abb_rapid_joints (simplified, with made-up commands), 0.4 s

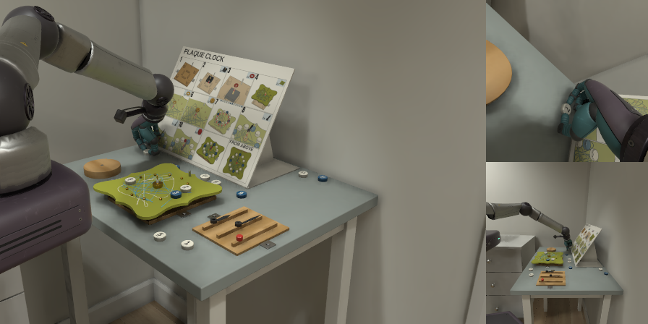R joints -47 83 -52 59 -73 -52 73, 663 348 -1, 20 -5 -98, 25 97 0, 11, tips 17 27 107, 18 63 108, 7 43 74, -10 40 66, -21 39 59. Torso joints 712. Base. Camera -263 -646 507, 75 55 -37, 59 -81 2
MoveAbsJ [-47.2,83.2,-51.9,59.0,-73.1,-52.0,72.6], v10, fine, tool0;
g_MoveTo 11.0;
Set_thumb [17.3,27.1,106.5];
Set_index [17.8,62.8,108.0];
Set_middle [6.5,43.3,73.7];
Set_ring [-9.8,40.4,66.1];
Set_little [-21.5,39.3,59.3];
Set_torso [712.0];
Set_base [0.0,0.0,0.0];

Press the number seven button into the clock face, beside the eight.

MoveAbsJ [-47.7,81.6,-52.4,60.2,-73.9,-52.7,73.1], v30, fine, tool0;
g_MoveTo 0.0;
Set_thumb [18.9,42.0,100.9];
Set_index [20.8,48.7,100.5];
Set_middle [6.6,43.3,68.4];
Set_ring [-9.7,40.3,60.8];
Set_little [-20.1,39.4,55.3];
Set_base [0.0,-0.2,0.0];
